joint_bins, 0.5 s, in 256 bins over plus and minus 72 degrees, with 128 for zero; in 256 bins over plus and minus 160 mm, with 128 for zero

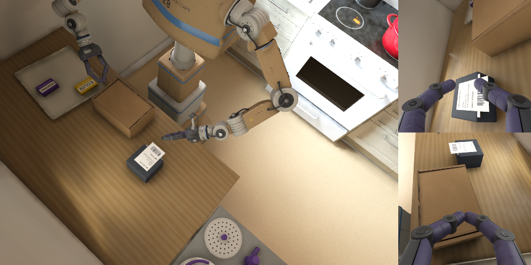R joints 35 36 -37 97 -67 -11 132, 412 -117 204, 21 70 -69, 97 -25 4, 0, tips 0 -7 146, 0 6 146. L joints 12 61 -51 97 -6 15 78, 407 254 162, 59 -70 -40, -65 -10 -76, 25, tips 0 21 146, 0 -20 146. Torso joints 708. Base. Camera 828 541 1286, -42 -16 -89, -63 76 16

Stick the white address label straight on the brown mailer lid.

128 128 128 128 128 128 128 0 128 126 128 128 128 128 128 128 128 127 129 129 126 51 128 128 128 128 128 128 128 128 128 128
